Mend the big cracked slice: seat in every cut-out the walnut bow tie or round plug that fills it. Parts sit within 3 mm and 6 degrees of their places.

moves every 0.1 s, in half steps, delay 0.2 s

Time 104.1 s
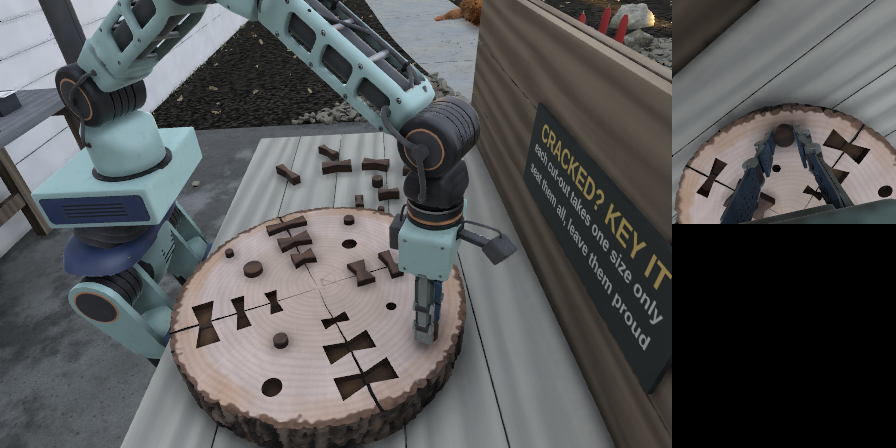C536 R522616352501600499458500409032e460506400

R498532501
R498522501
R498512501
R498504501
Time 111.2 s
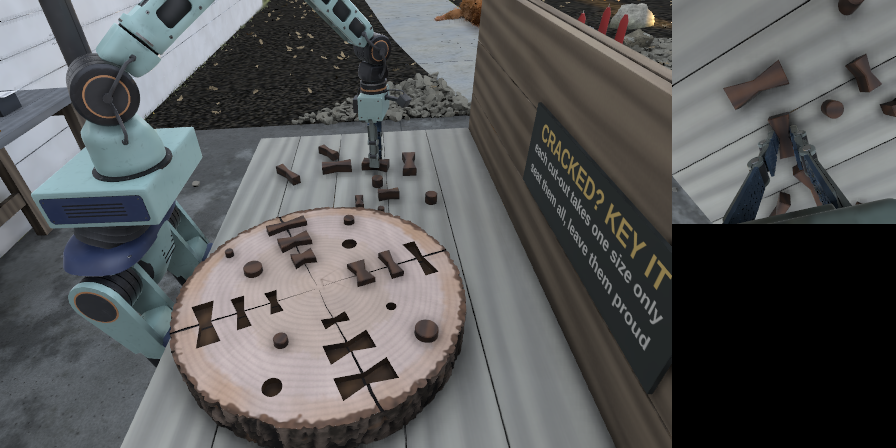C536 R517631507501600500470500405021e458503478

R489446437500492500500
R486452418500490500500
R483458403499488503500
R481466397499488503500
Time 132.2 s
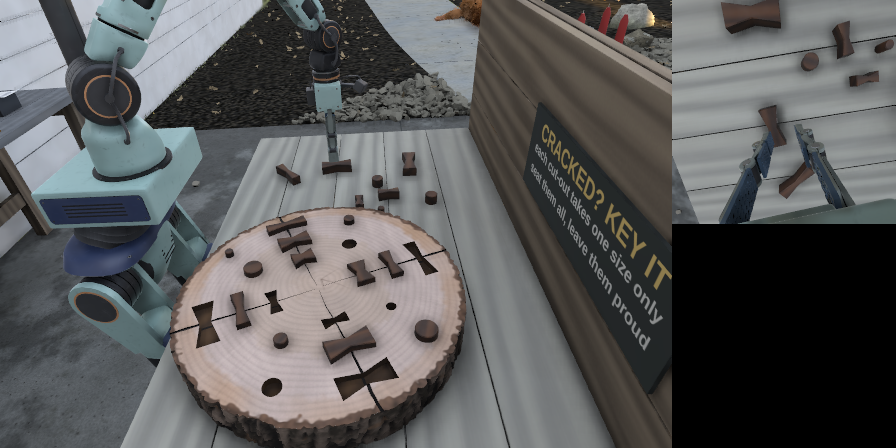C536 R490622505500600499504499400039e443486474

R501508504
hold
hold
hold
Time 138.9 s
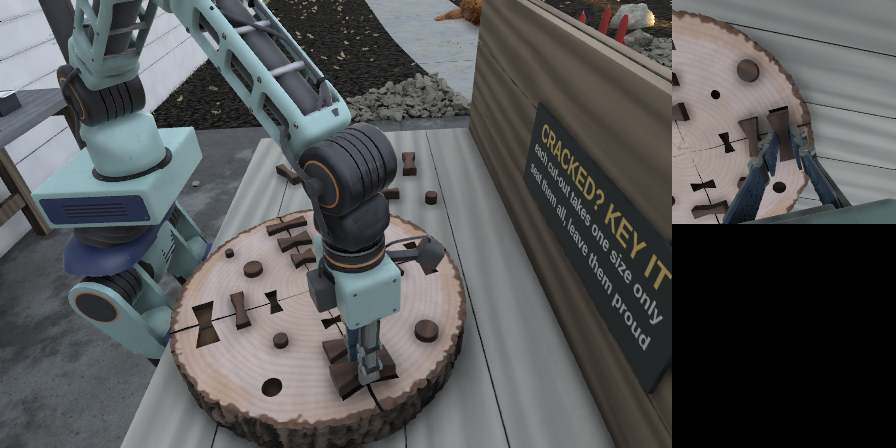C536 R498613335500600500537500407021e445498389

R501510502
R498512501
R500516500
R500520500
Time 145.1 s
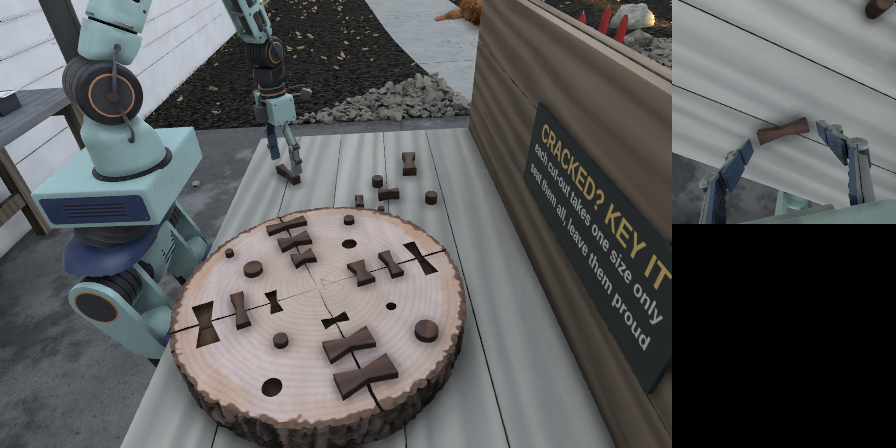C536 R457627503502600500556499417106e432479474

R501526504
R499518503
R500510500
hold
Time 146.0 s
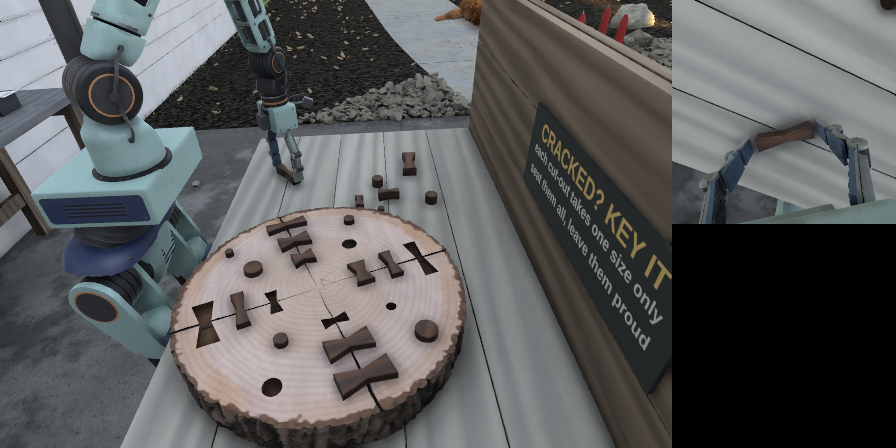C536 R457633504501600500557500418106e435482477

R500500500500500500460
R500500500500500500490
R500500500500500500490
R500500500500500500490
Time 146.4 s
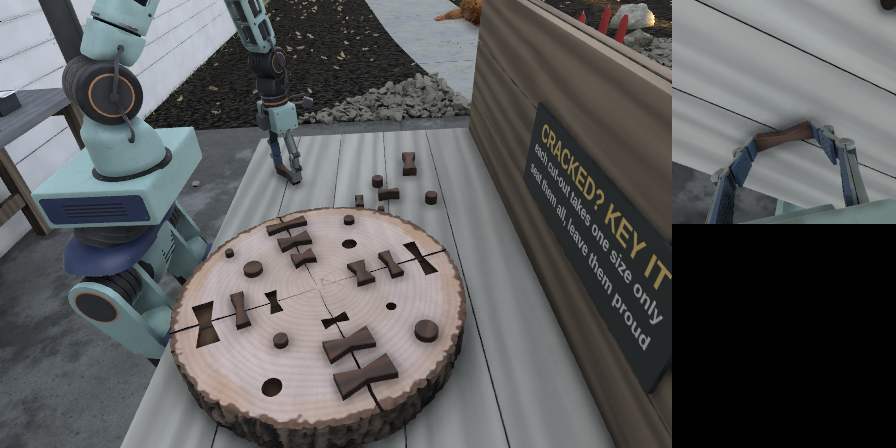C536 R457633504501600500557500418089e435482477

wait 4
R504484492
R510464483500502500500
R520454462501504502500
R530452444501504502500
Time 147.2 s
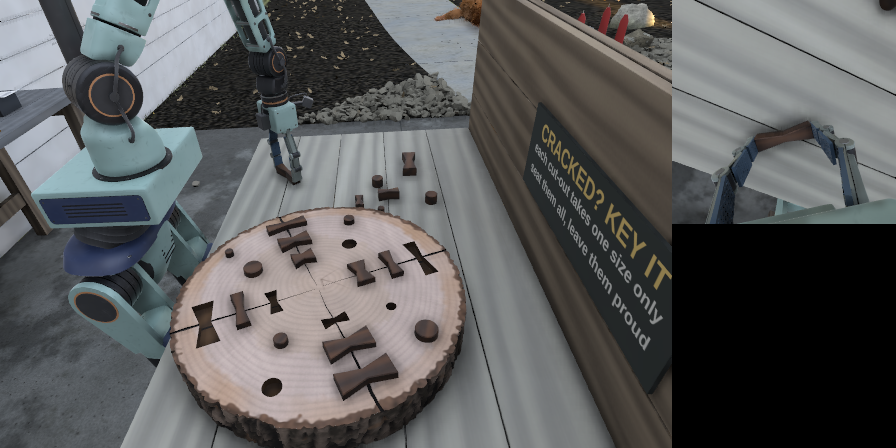C536 R457633504501600500557500418088e435481476

R541456429500504500500
R546460421498506501500
R547466415498508501500
R550468413500506500500
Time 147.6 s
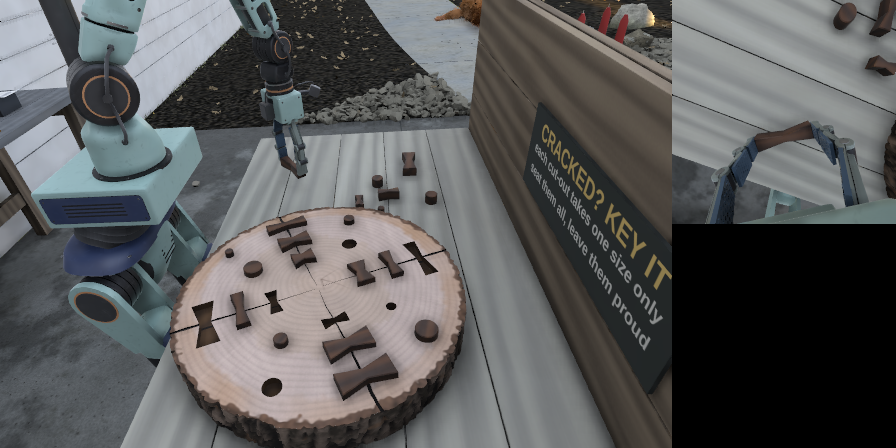C536 R463622494501600501554500416088e432475463

R550472413500506500500
R551476415497506499500
R552478412497506499500
R550480413499508498500
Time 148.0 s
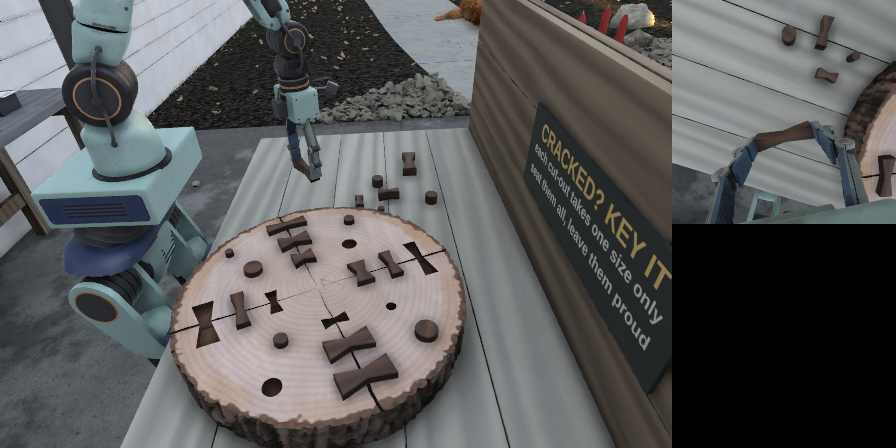C536 R473615476501600502550501414088e432471450

R552484412500508500500
R553484411498506501500
R553486414497506499500
R553488414499506498500
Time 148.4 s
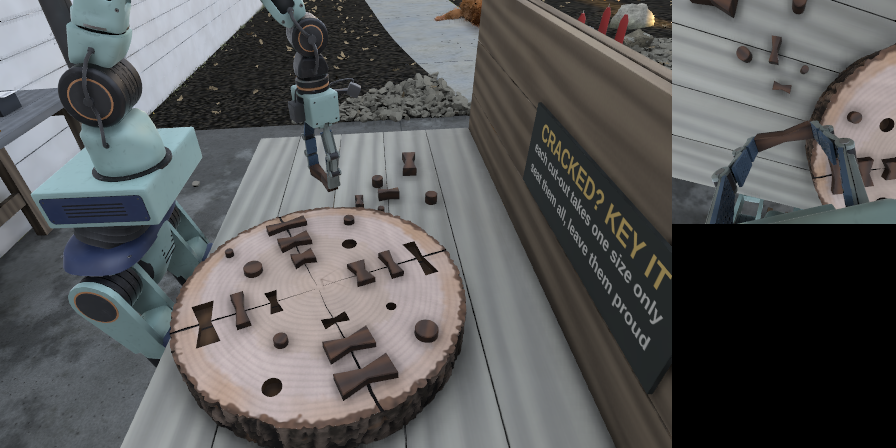C536 R486610454501600501545501411088e433471441

R555490410499508498500
R555492410499508498500
R553494414500506500500
R556498414500506500500
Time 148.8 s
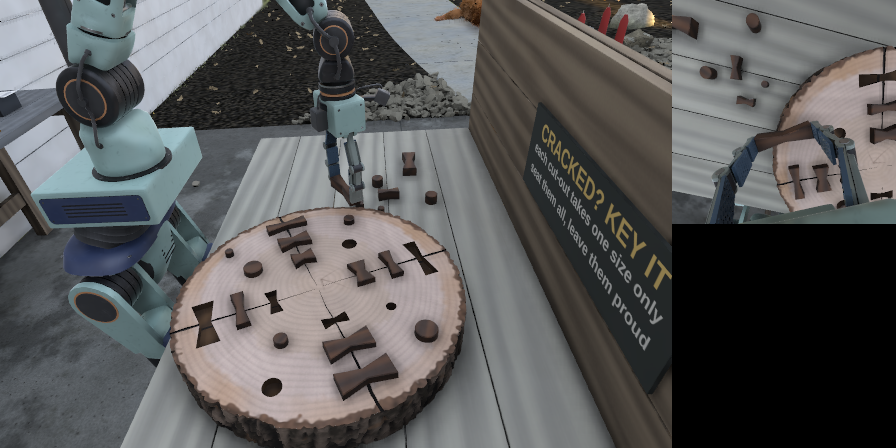C536 R497607434500600501541500409088e437474434

R557502413499506498500
R557504413499506498500
R558508415499508498500
R557516420499506498500
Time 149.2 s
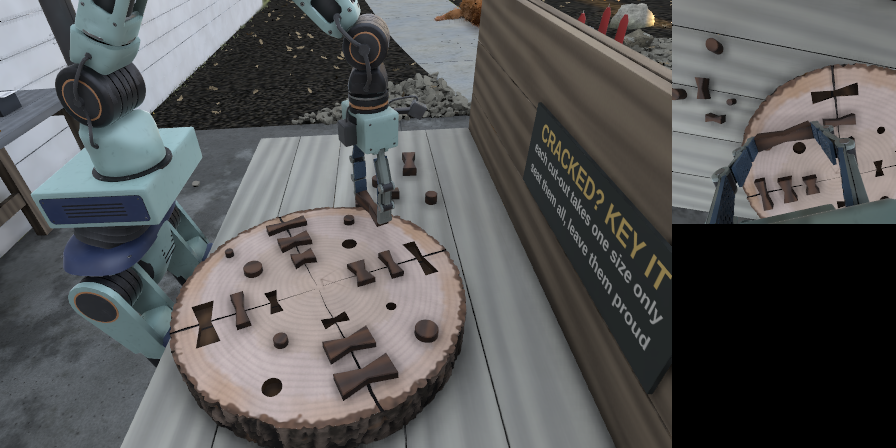C536 R508606417500600501537501407088e444479426

R550524438499504498500
R541526453497504499500
R526522478
R515518490
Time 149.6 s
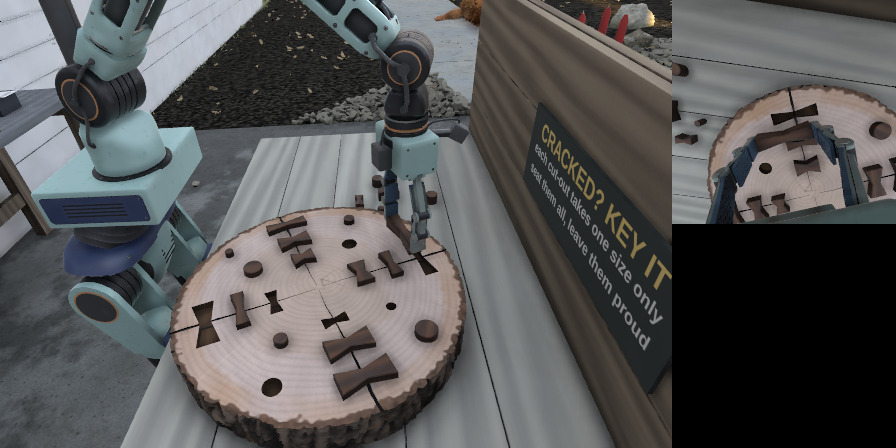C536 R521610398500600501532501405088e453489417

R507512496
hold
R501502502
hold
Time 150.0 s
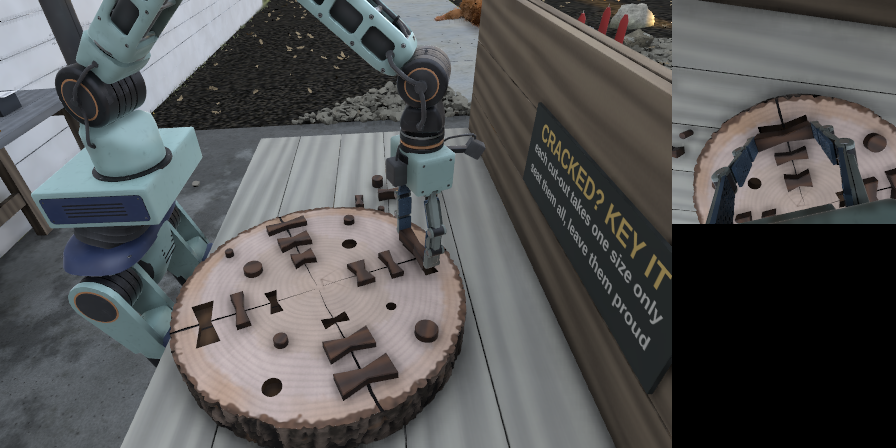C536 R525614394500600500531500405088e457493416

hold
hold
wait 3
R506504501
R508510502501500497500
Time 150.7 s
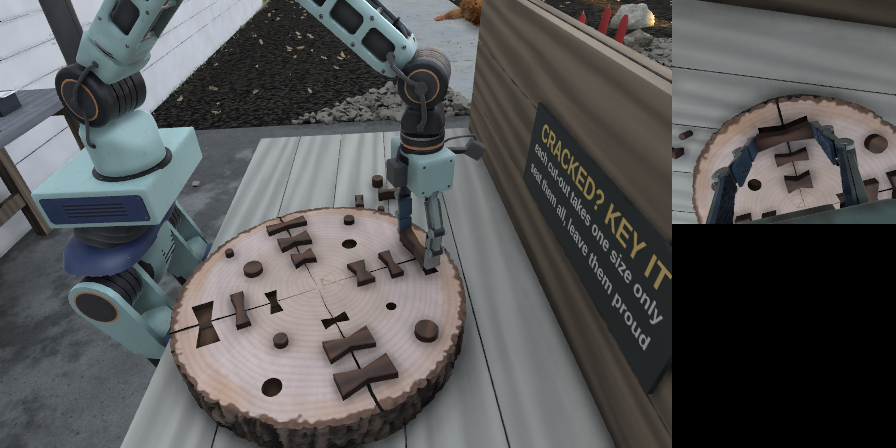C536 R526614394500600500531500405088e457494416

R506512501
R503510501
R500512500
R500516500
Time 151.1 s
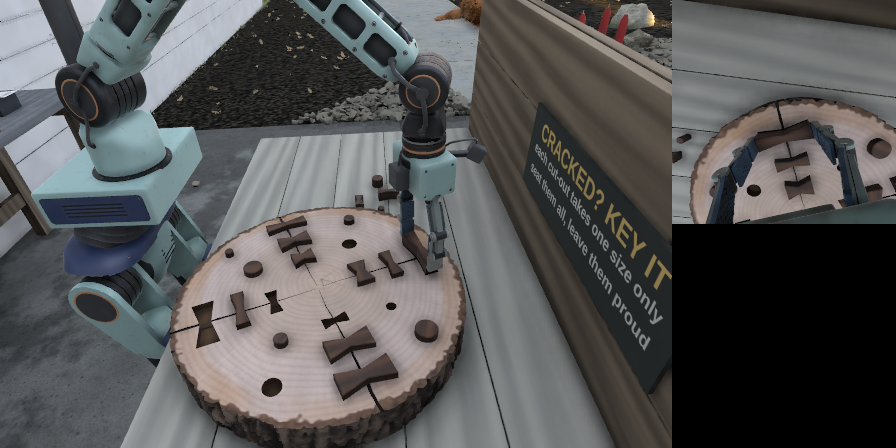C536 R527616395501600500531500405088e458495415

R500520500
R500518500
R500506500
R500502500
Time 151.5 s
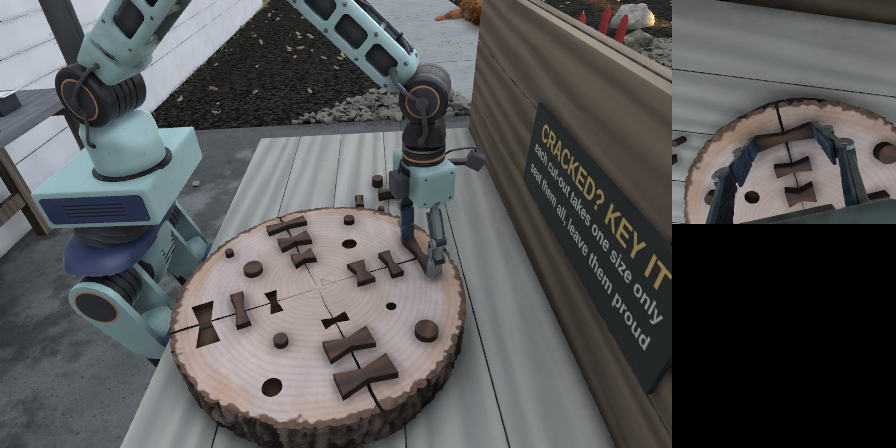C536 R527619395501600500531499405089e459496415

R500500500
hold
hold
R500500500500500500511
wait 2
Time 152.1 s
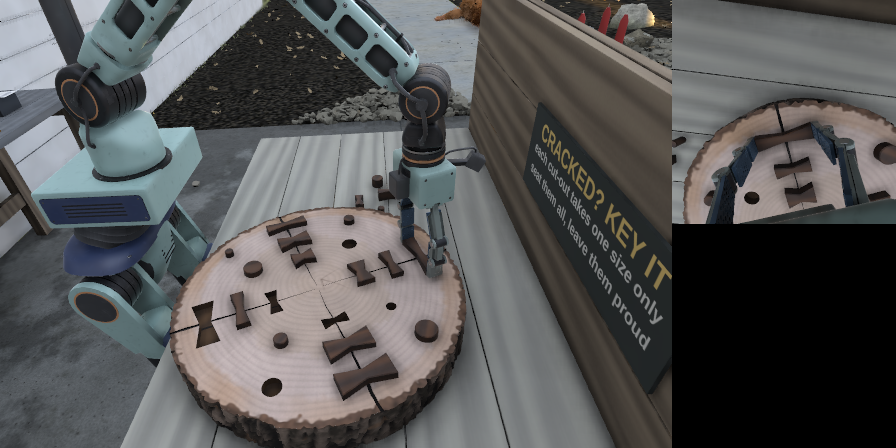C536 R527619395501600500531499405088e459496415

hold
hold
hold
R499482503
R498462511
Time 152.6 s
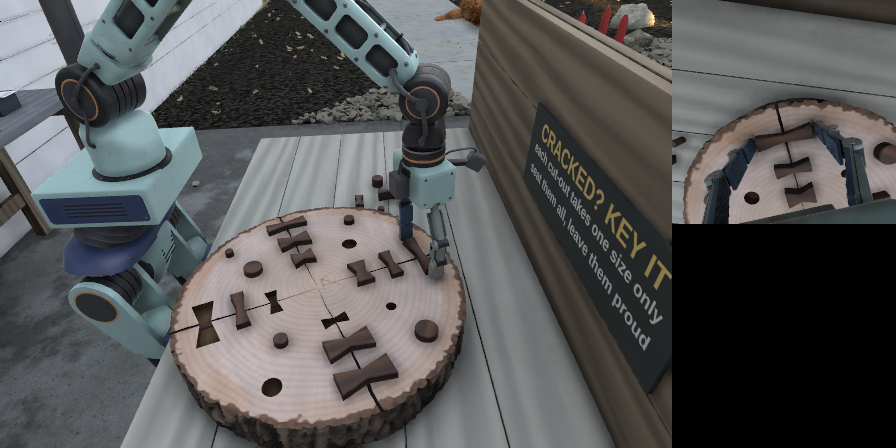C536 R527619395501600500531499405100e459496415

R495448532
R494448555500500500460
R492458578500500500460
R488472590499498503460
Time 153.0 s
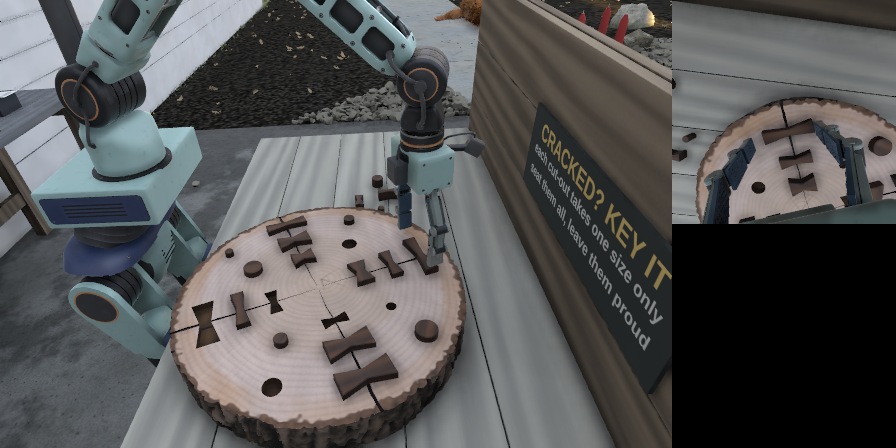C536 R526612398502600500531499405100e456492417

R488484597499498503460
R488494597500500500466
R488502600
R487506598501498502500
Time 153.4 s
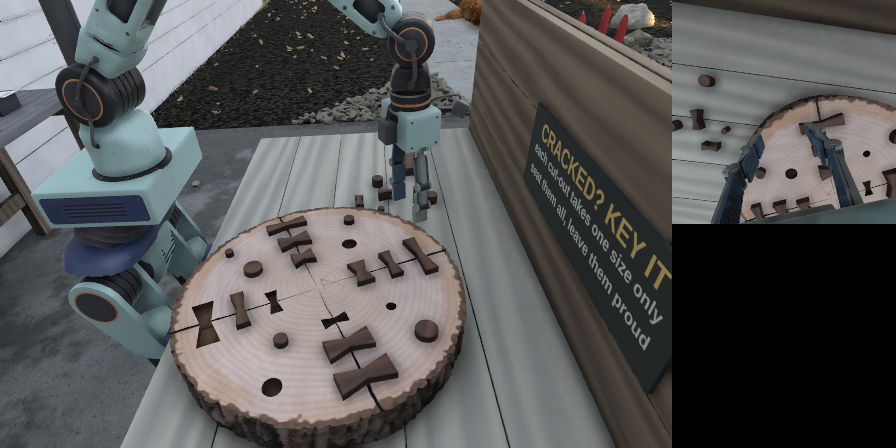C536 R524606416501600499532499405063e452486427

R489510599
R488514597
R487520598
R488522600500498500500
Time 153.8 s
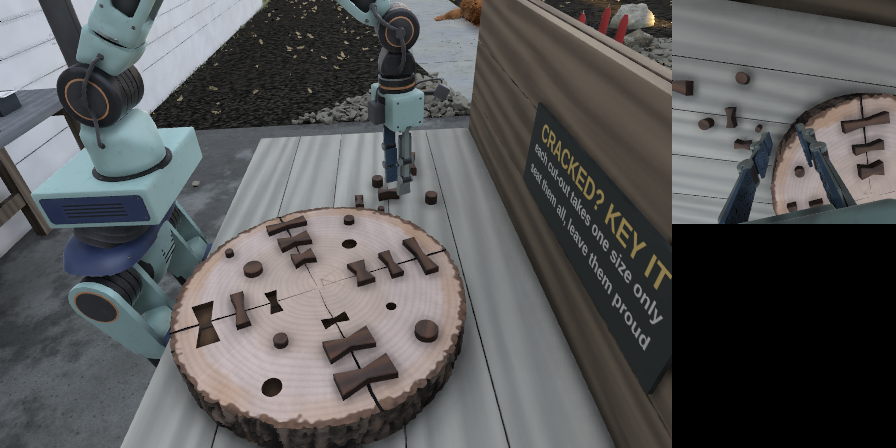C536 R522606436501600499532499405043e451484437

R488526597
R487528595
R489534592
R490536589502498499500
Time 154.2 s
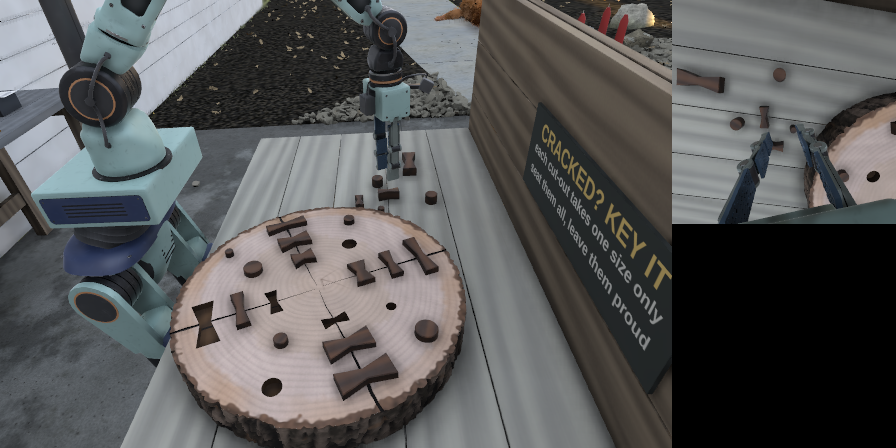C536 R519611460501600499533499406043e453485447

R490538574
R491536559
R495532539
R498526523
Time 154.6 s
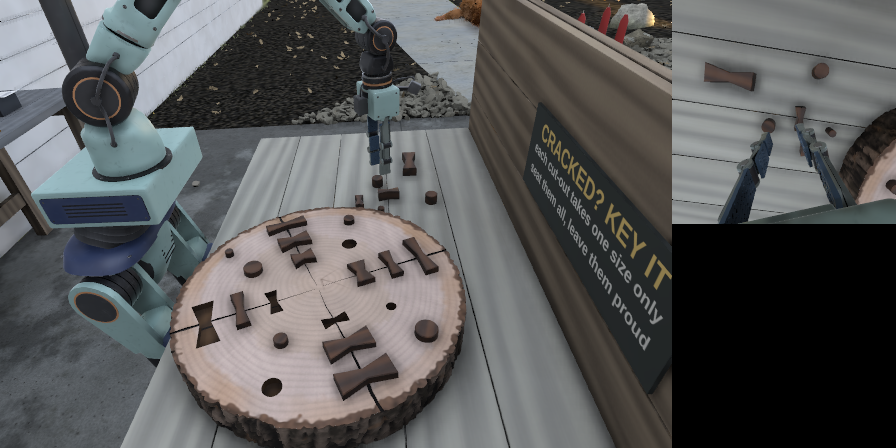C536 R517619479501600499534499406043e456490457

R499516510
R499508503
hold
hold
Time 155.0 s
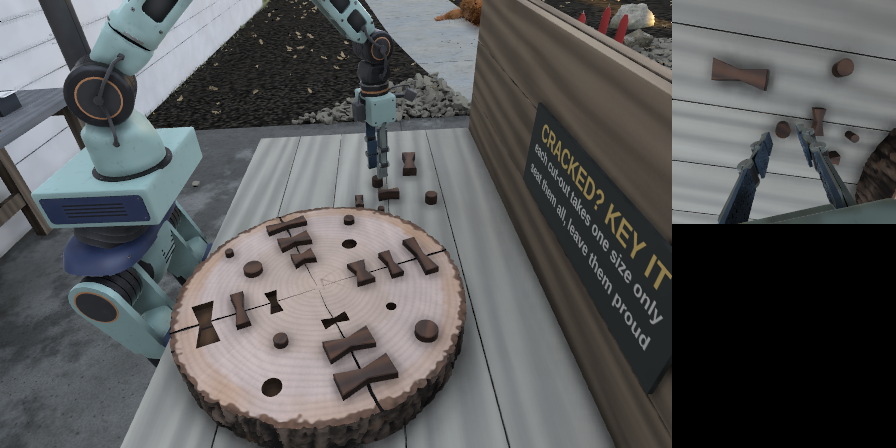C536 R516625485501600500534499406043e458494461

R499516503
R501532504
R499530503
R500518500
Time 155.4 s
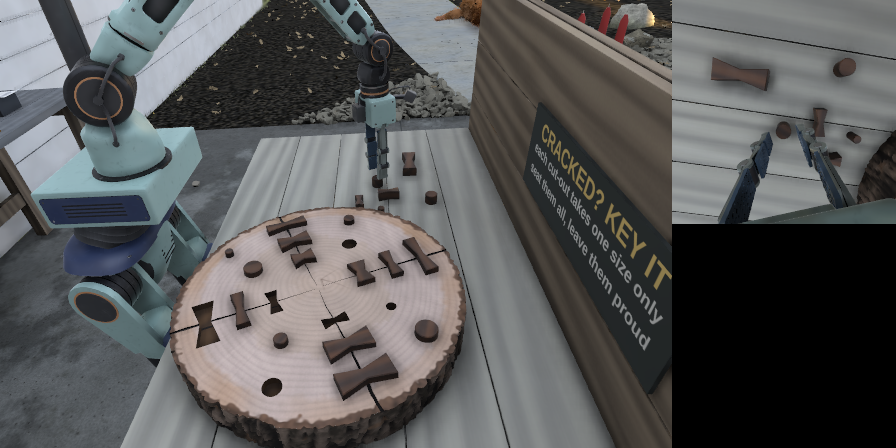C536 R516626485501600500534499406043e459495461

R500508500
R500504500
R500502500
hold
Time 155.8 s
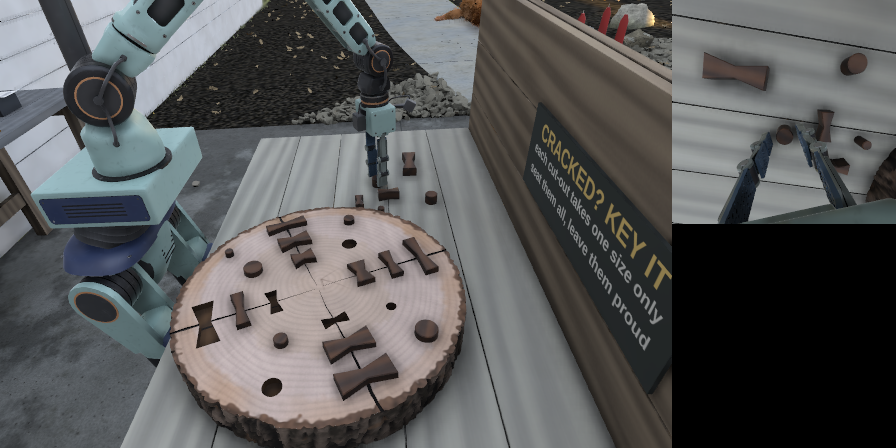C536 R516631485501600500534499406043e460497462

R500500500500500500460
R500500500500500500460
R500500500500500500460
R500500500500500500468
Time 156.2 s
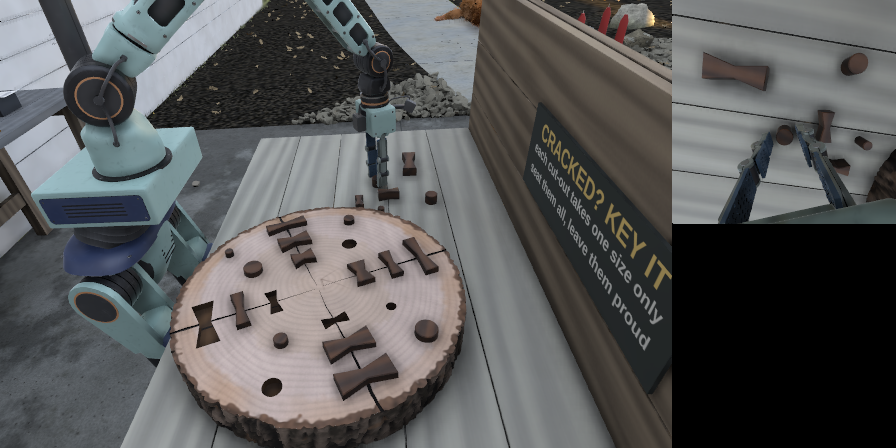C536 R516631485501600500534499406037e461497462

hold
hold
hold
hold
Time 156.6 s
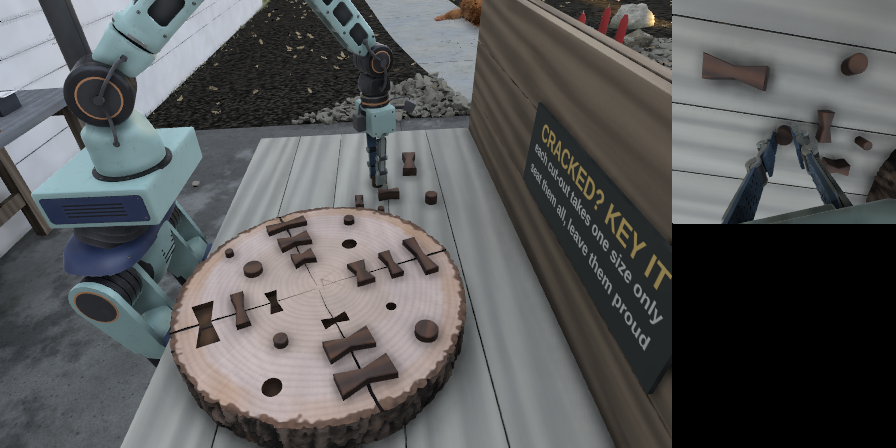C536 R516631485501600500534499406026e461497462

R498482494
R496462486
R488446467
R480444446
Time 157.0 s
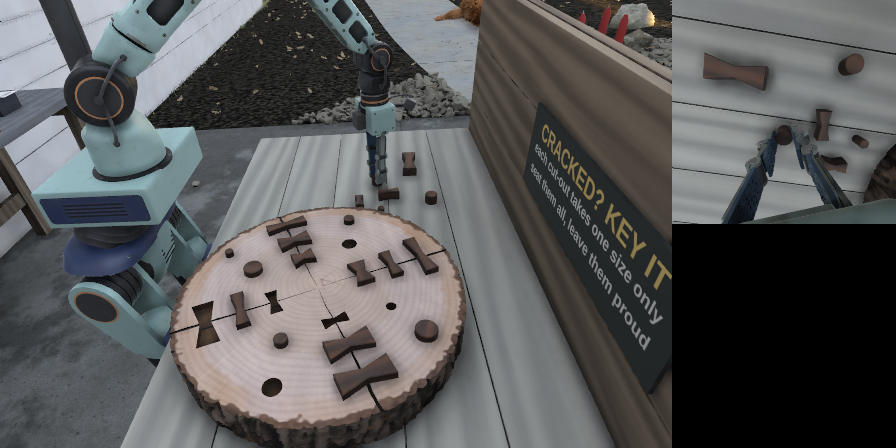C536 R516629484502600500534499406026e460496462

R475446427
R472450415
R469458410
R468462406
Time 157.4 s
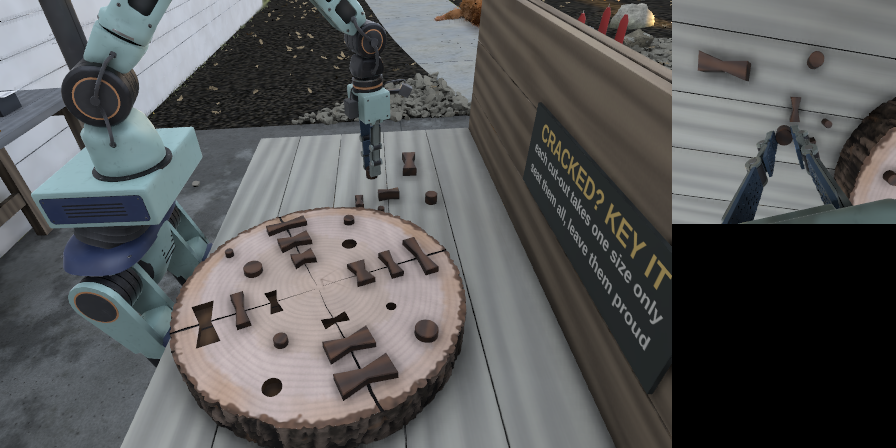C536 R511617472502600500534500406026e452486454

R470468405
R469472403
R469478403
R471482404
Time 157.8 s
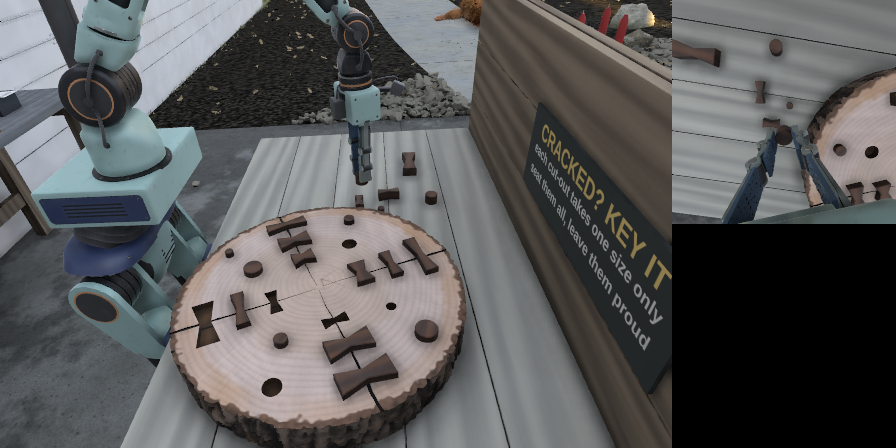C536 R504609451502600500534499406026e443478443

R472488401
R472492398
R475502399
R480510402
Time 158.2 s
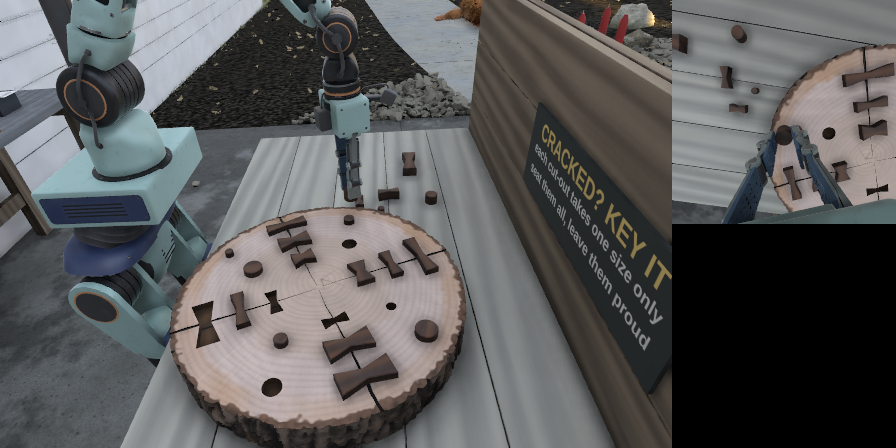C536 R498605430501600500534500406026e436473434

R488522421
R496530445
R504530471
R507522488
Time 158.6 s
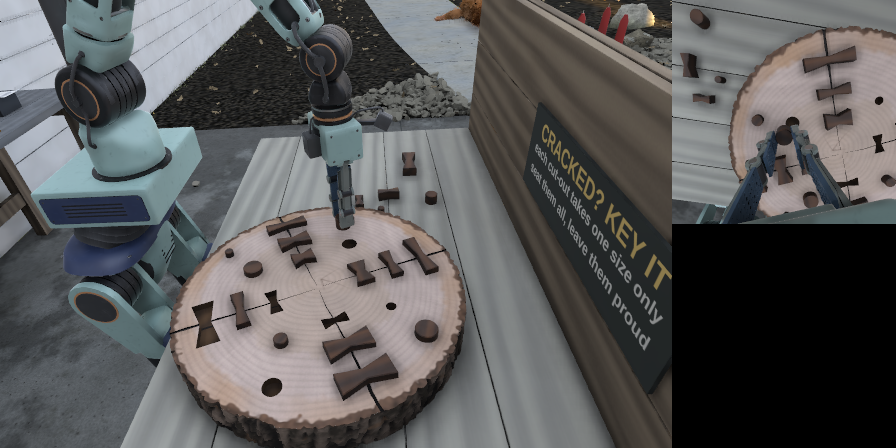C536 R494609410501600500534500406026e435474426

R505512497
R503506501
hold
hold
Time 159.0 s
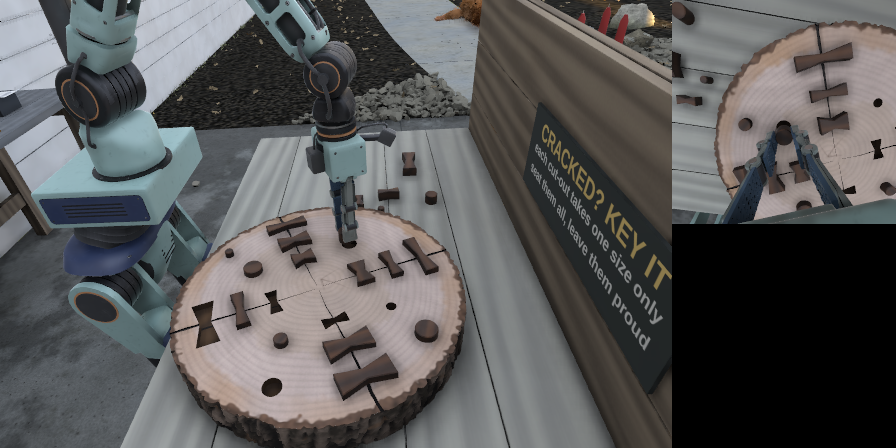C536 R495613408501600500534499406026e439476423

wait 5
R504506499
R509510499
R507512500
R503510501
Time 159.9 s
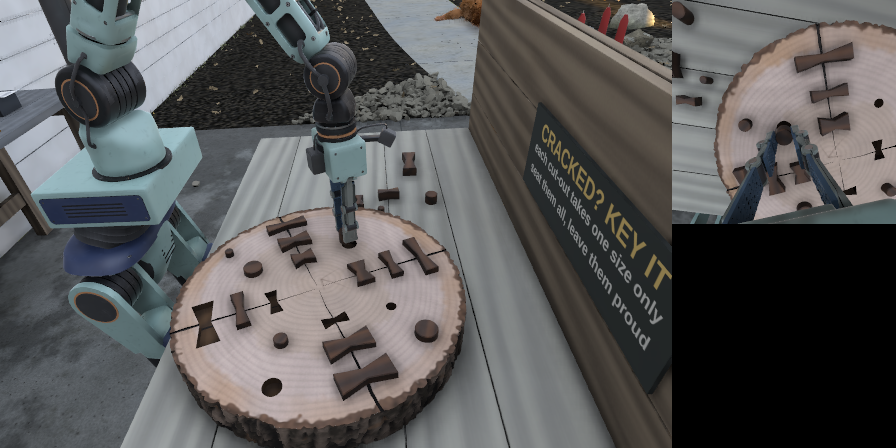C536 R495613408501600500534499406026e440477423

R500514500
R500520500
R500528500
R500532500
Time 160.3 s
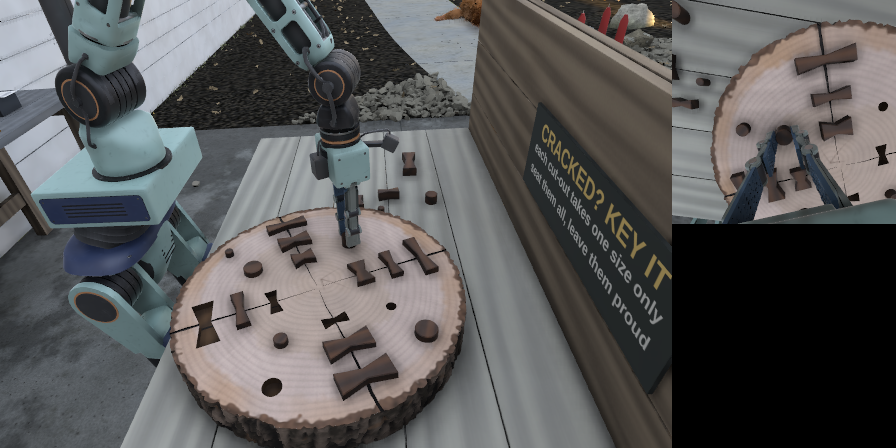C536 R496616408501600500534499406026e442478423

R500526500
R500520500
R500512500
R500504500
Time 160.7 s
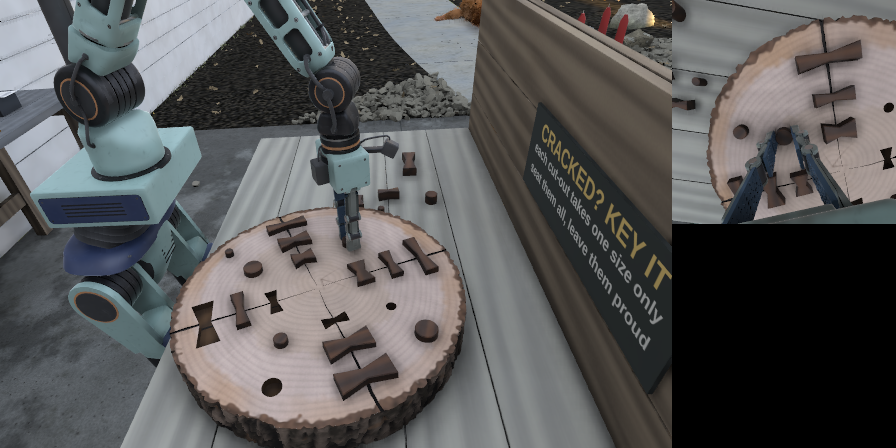C536 R496618408501600499534499406026e444480422

R500502500
hold
hold
R500500500500500500511
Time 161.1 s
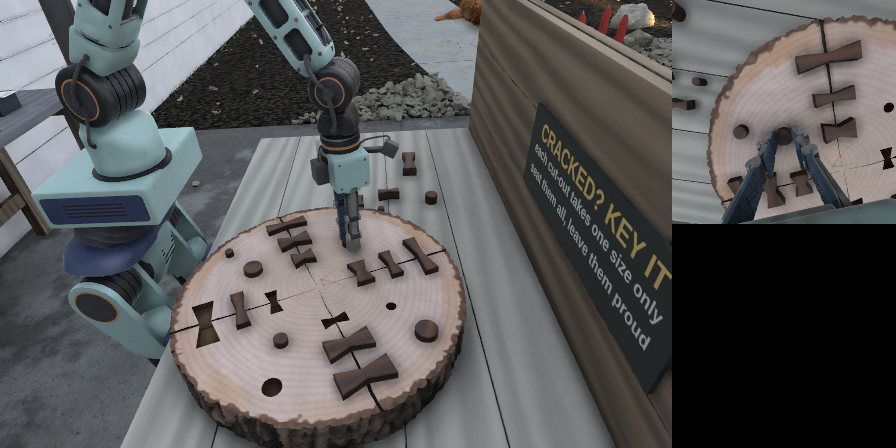C536 R496618408501600499534499406026e443479422

hold
hold
hold
hold
hold
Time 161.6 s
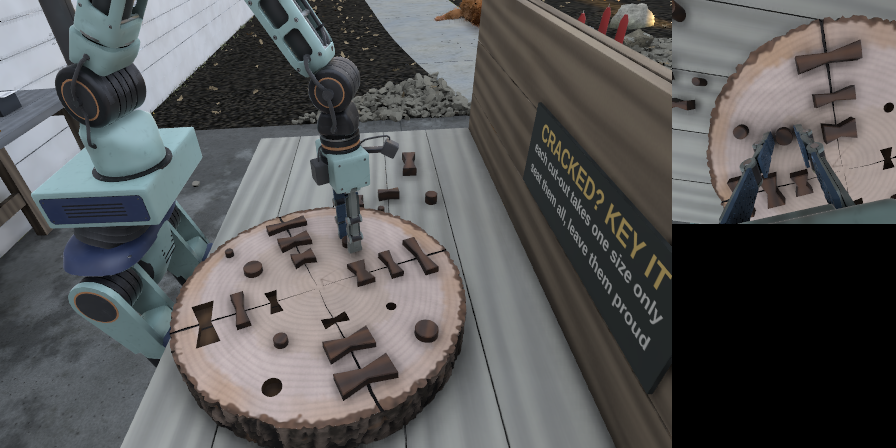C536 R496618408501600499534499406037e443479422

R507486507500502500500
R518474519
R533472538500504500500
R548478554500508500506
R560486564500510500500
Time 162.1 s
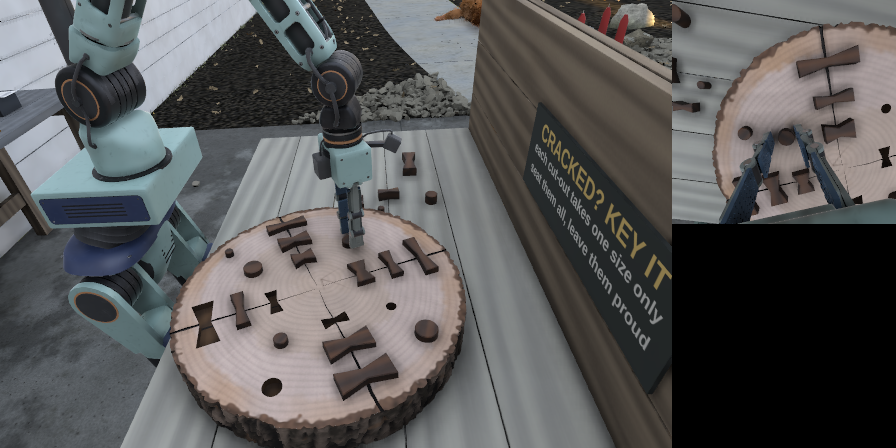C536 R497616409501600500533499406037e442478424

R565494572500510500500
R565500572500510500500
R566504574500510500500
R565508572500510500500
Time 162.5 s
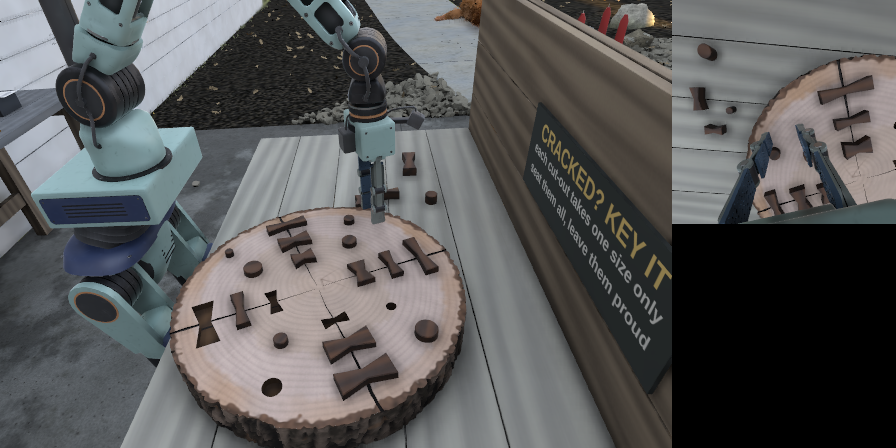C536 R510612423501600499527499404043e447481431

R566510574502510499500
R567514571502510499500
R566518569502508499500
R564524570500508500500
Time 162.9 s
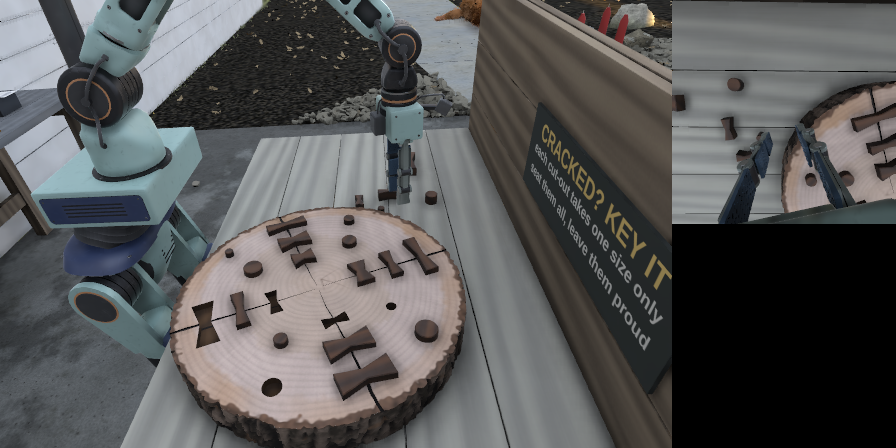C536 R525613439501600499519499402043e456488439

R560528568499510498500
R551530557501508497500
R541530543501506497500
R528530527
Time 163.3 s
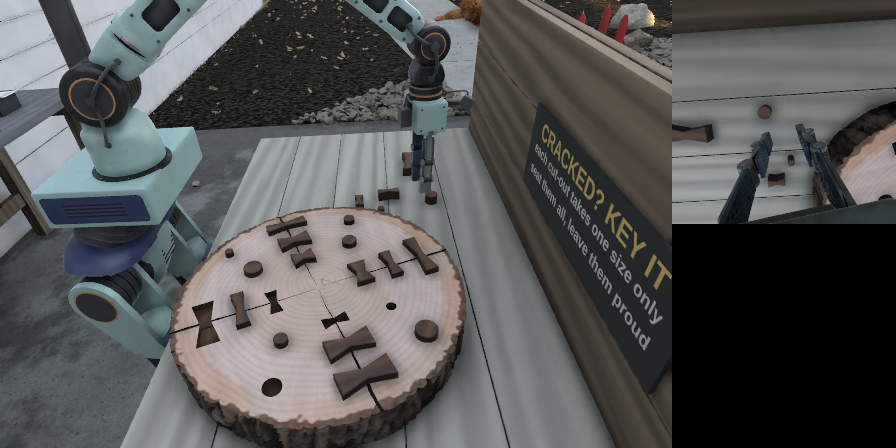C536 R539618454500600499512499401043e466500448

R516526516502502499500
R506516508
R501508502
R500504500
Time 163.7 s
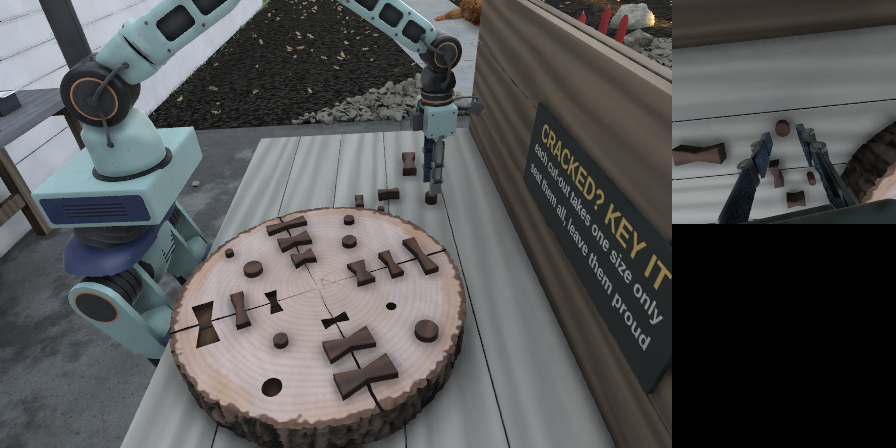C536 R546624461500600499509499400043e471509452

hold
hold
hold
R500514500
